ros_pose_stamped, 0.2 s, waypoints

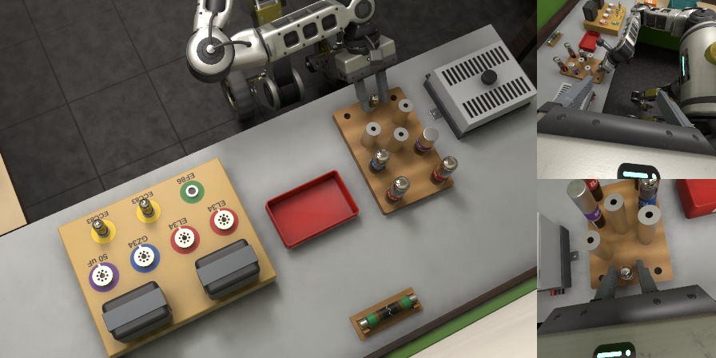R 437 -72 850, 63 4 -77, 6 -100 0, 34. L 258 157 1147, 13 -80 -59, -99 -10 -8, 110. Base. Camera 857 -545 1989, -29 17 -94, 41 91 4
right_pose: {position: {x: 0.4374, y: -0.0724, z: 0.8504}, orientation: {x: -0.941, y: -0.029, z: -0.337, w: 0.011}}
right_gripper: {position: 0.0340}
left_pose: {position: {x: 0.2578, y: 0.1574, z: 1.1470}, orientation: {x: 0.648, y: -0.612, z: 0.359, w: 0.275}}
left_gripper: {position: 0.1100}
base: {forward: 0.0000, left: 0.0000, turn_left: 0.000}

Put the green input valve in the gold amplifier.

right_pose: {position: {x: 0.4375, y: -0.0719, z: 0.8472}, orientation: {x: -0.941, y: -0.029, z: -0.338, w: 0.011}}
left_pose: {position: {x: 0.2579, y: 0.1574, z: 1.1470}, orientation: {x: 0.648, y: -0.612, z: 0.359, w: 0.275}}
base: {forward: -0.0001, left: 0.0000, turn_left: 0.000}
